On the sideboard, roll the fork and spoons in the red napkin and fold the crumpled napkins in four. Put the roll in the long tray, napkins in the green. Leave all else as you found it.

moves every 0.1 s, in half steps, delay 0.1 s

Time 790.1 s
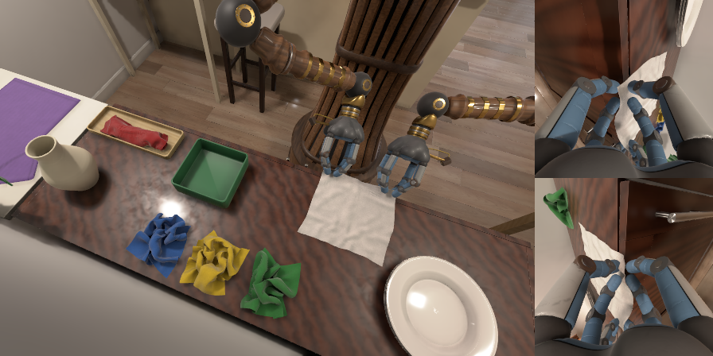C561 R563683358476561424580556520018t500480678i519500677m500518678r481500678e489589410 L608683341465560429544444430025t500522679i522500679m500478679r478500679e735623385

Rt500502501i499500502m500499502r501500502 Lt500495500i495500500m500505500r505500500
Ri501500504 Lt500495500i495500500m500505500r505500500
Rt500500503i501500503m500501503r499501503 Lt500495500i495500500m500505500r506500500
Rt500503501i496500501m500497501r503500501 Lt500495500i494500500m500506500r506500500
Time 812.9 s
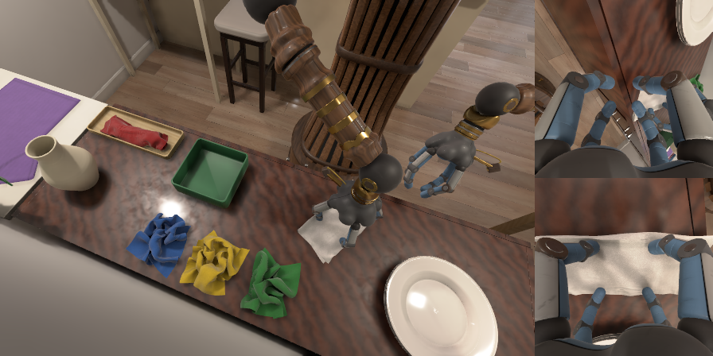C561 R564681316501600500600499493112t500434679i566500679m500565679r434500679e507563390 L623669338464582456518460410049t500534679i534500679m500466678r466500678e750613391

R506502507498472502500i500501500
R506502509498472500500m501501500
R505502511500472500500
R503502512500470502500
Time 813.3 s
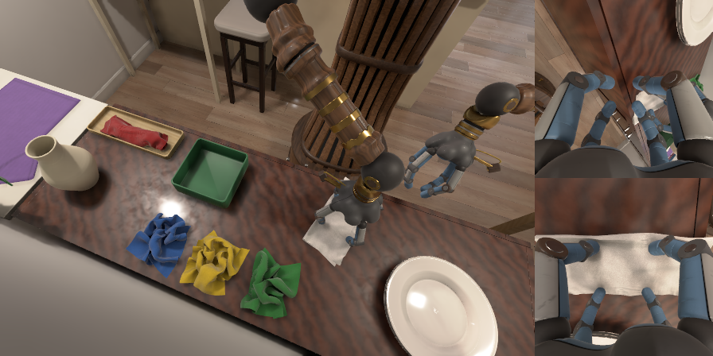C561 R566681316501600500599499516112t500434679i565501678m500566679r434500679e507562390 L623669338464582456518460410049t500534679i534500679m500466678r466500678e750613391

R502502510500470502500i501499501
R505502511500474500500e505502497
R506502519500480500500
R508502525498486500500r501500500
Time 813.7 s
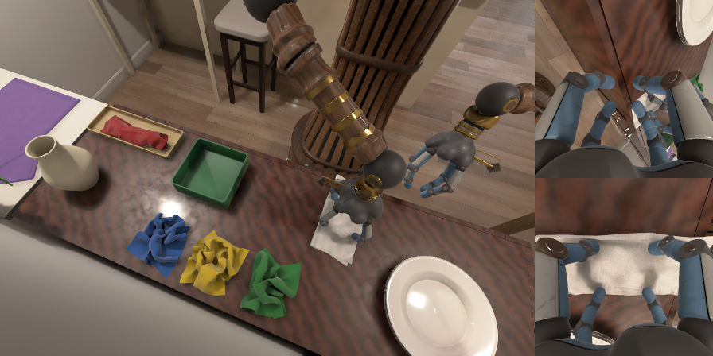C561 R567681318500600500593500536112t500434679i565501679m500566679r434500679e507562390 L622669338464582456518460410049t500534679i534500679m500466678r466500678e750613391

R508502527498490500500i502499500
R508502525500492500500
R506502519500494500500i503500501
R503502512
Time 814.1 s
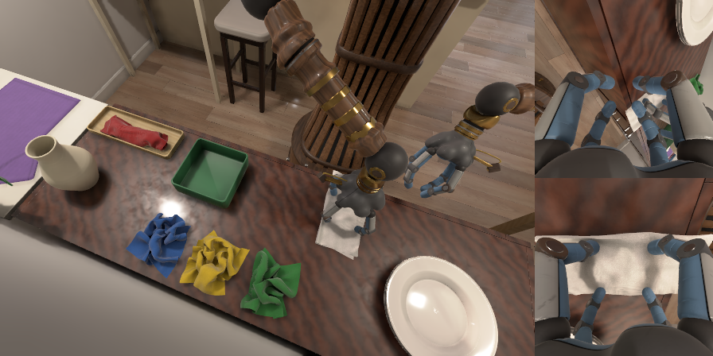C561 R569681323500600500590500543112t500434679i565499679m500566679r434500679e506561391 L622669338464582456518460410049t500534679i534500679m500466678r466500678e750613391

hold
hold
R501502506i503501500
R502502508 L497498503
R502500508 L497500505
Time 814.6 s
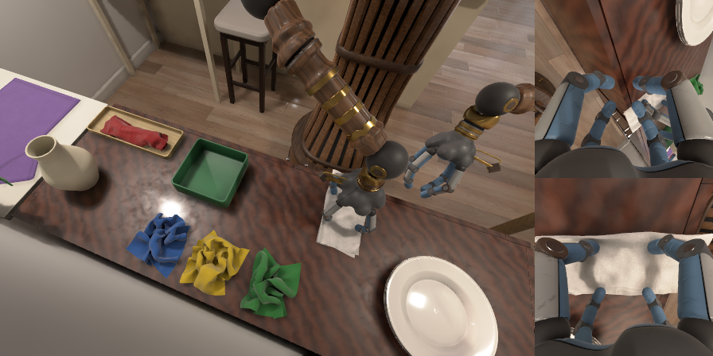C561 R569681324500600500590500544112t500434679i565499679m500566679r434500679e505561391 L623669338464582456518460410049t500534679i534500679m500466678r466500678e750613391

R500496510i502501500 L495500505500500502500
R500488508i501501500m500501501 L493500506499500504500
R500480508t500503500i498501500m500498501r502500500e498484500 L493500506499500504500
R499472515i496500500m500496500r504500500 L493500508501500504500
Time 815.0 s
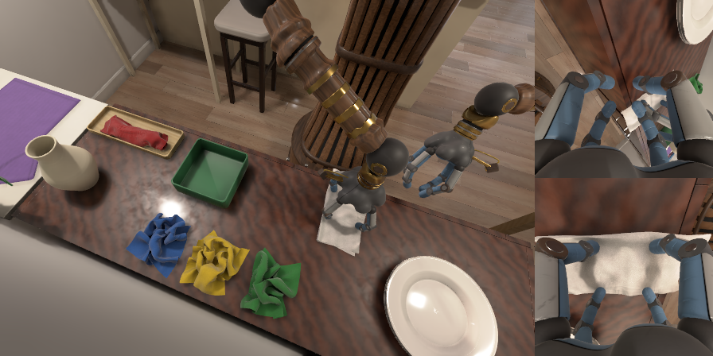C561 R569680325500600500590500544113t500434679i568500679m500566679r435500679e504560391 L621669338462582456519461410049t500534679i534500679m500466678r466500678e750614392

R497470523t500506499i491500499m500490498r509500499 L492500508501500504500
R496474530498498498500t500502500i498500500m500498499r502500500 L490500508499500506500
R495478532496498499500t500505500i495500500m500496500r504500500 L488500509499500506500i499500500
R495484534487498499500t500502500m500498500 L488502509500502508500
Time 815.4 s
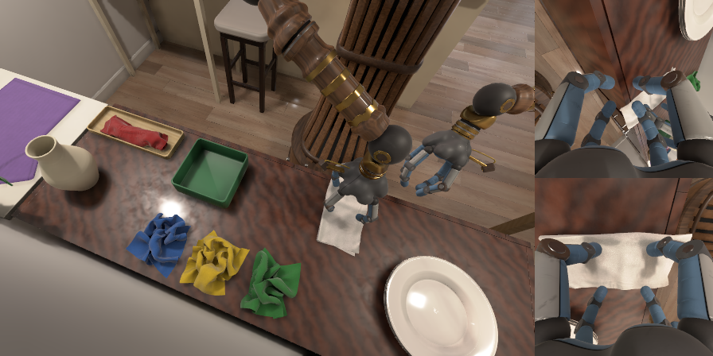C561 R569674329500600499590500544101t500439679i561500679m500560678r441500678e501555393 L620670339459580457520462410049t500534679i534500679m500466678r466500678e750615394

R495492534481498496500t500505499i492500499m500492499r508500499e464478524 L486502509500502508500
R495496534478498495500t500504500i496500500m500497500r504500500 L484502512500500508500
R496498536476496495500t500502500m500498500 L482502512500500510500
R494498536476496495500t500505499i493500499m500494499r506500499 L482502512501500512500t500497499i495500499m500504499r504500499e497514523
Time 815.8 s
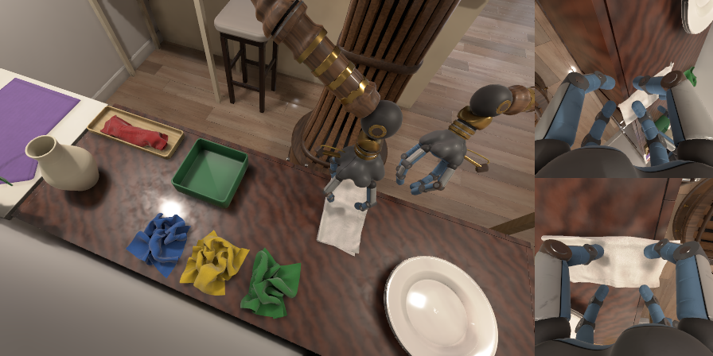C561 R568672335502599488589504545093t500443678i557500678m500556678r445500678e493550399 L617670341455578457522463410049t500534679i534500679m500466678r466500678e750618396

R494498536478496493500t500504500i496500500m500496500r504500500 L480502513501500512500t500499500i500501500m500501500r501500500e495516524
R494498536478496493500i496500501m500497501r504500501 L479504515501502512500t500498499i496500499m500503499r503500499e497516521
R494498536476498495500t500503501i497500501m500497501r503500501 L479506515501502512500t500501501i501500501m500499501r499500501
R496498536476498495500t500504500i495500500r504500500 L479506515501500512500t500498499i496500499m500503499r503500499
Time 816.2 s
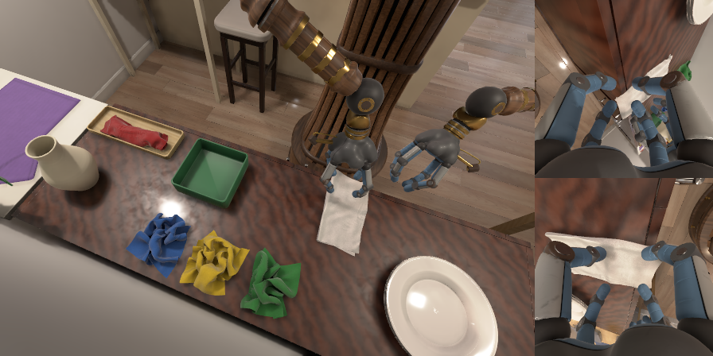C561 R567671343507595468588509547084t500448678i552500679m500552678r449500678e483550407 L612671344447573458525466409046t500533678i531500678m500468678r468500678e749622402

R496500536476496495500t500504500i494500500m500495500r505500500 L477506515501500514500t500500501i502500501m500499501r499500501
R495500534476496495500t500505500i495500500m500495500r505500500 L473504516500502516500
R495498534476498495500t500504500i495500500r505500500 L473506518500502516500t500501501i501500501
R495498534476498495500t500504500i495500500m500495500r504500500 L475508518502502516500t500499500i501500500m500501500r501500500
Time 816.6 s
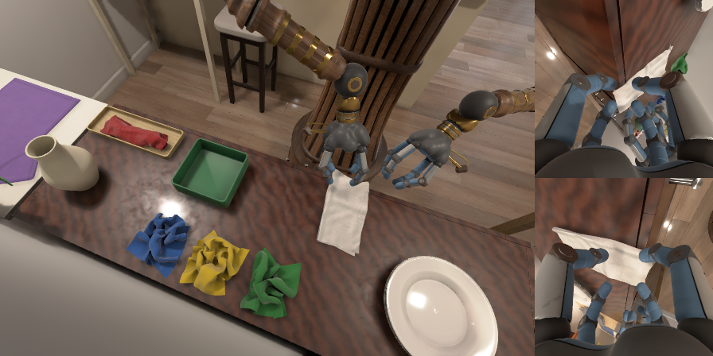C561 R566671350512587452587514547074t500453679i546500679m500547679r454500679e473560417 L606673347439567458528469409045t500532679i531500679m500468679r468500679e749626407

R495498534476496495500t500504500i495500500m500495500r505500500 L475510518502502516500t500499500m500501500r501500500
R495500534476496495500t500504500i495500500r504500500 L477514517499502513500e492520526
R495502532476496495500t500504500i495500500m500495500r505500500 L477516517496504509500t500499500i499500500e488518521
R497510531474496495500t500504500m500495500 L479518515493506508500i499500500e492512510
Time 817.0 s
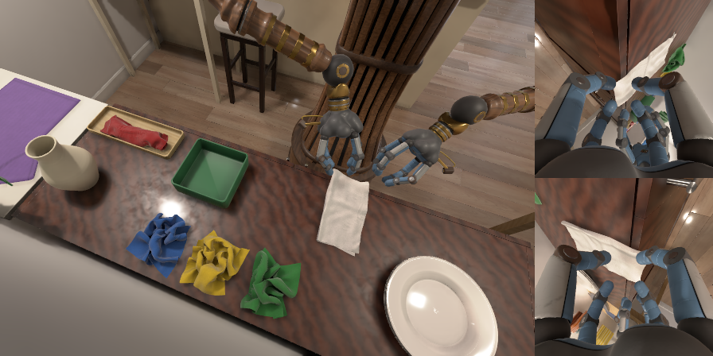C561 R566670356516577438587519546064t500458679i540500679m500542679r460500679e465573432 L600675350431560460530473409044t500532679i532500679m500468679r468500679e747630413

R502518528474494495500t500504500i496500500r504500500 L481520515495506507500e495504497
R507528523474492495500t500501500i499500500m499500500r501500500 L483520514495506507500e495504497
R511536520477490497500t500503499i494500498m500495498r505500498 L485518514495504507500e493508504
R511536520479490498500t500501500i498500500m500498500r502500500 L489516513497504505500e493510506
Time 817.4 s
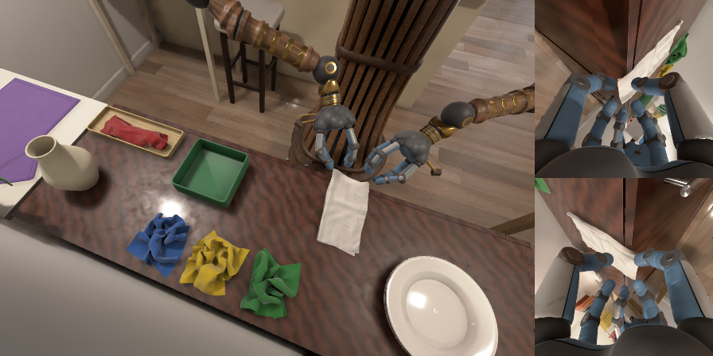C561 R566674362522563425585525546055t500463679i536500679m500537679r464500679e461589449 L596679353426554460527471408043t500531679i531500679m500468679r468500679e746631414

R508530517481492498500i498500499m500498500r502500500 L490512508497504503500e493508504
R507522513487494499500t500503499i495500498m500495498r505500498 L492508508498502502500e494504501
R506514509494496499500t500501500i501500500m500499500r500500501 L497504505e496502499
Ri500499500r501500500
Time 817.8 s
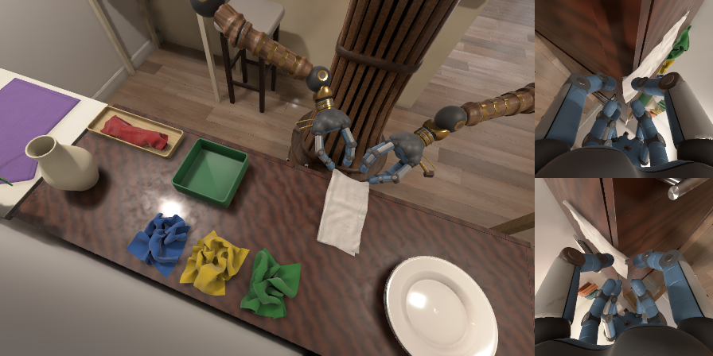C561 R568680365527552419583530548050t500464678i532500678m500534678r467500678e463601461 L593682355424551461526469408043t500531679i531500679m500468679r468500679e745633416

Rt500502499i496500499m500497499r504500499 L500500500
Rt500500501i502500501m500501501r499500500
Rt500501500i499500500m500499500r501500500
Rt500499501i503500501m500501501r497500501
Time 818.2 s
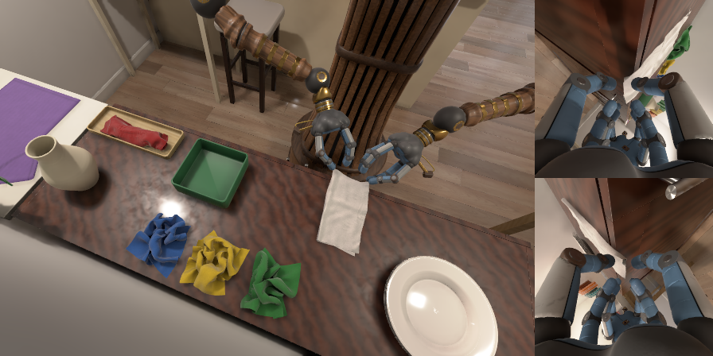C561 R569681365528552419582531548047t500466678i531500678m500533678r469500678e463602462 L593683355424551461526470408043t500531679i531500679m500468679r468500679e744633416

R500500500t500501500i499500500m500499500r501500500 L498498502i499500500m500501500r501500500
R501500496t500504499i494500498m500494498r506500498 L496500501t500499500m500502500r502500500
R506502490t500501500i501500500m500501500r500501500 L490502500t500497498i496500498m500504498r504500498
R507502484t500503499i497500499m500497499r503500499 L485504497t500499500i499500500m500502500r502500500
R502500481t500500501i503500502m500503502r496500502 L484504493t500498499i497500499m500503499r503500499
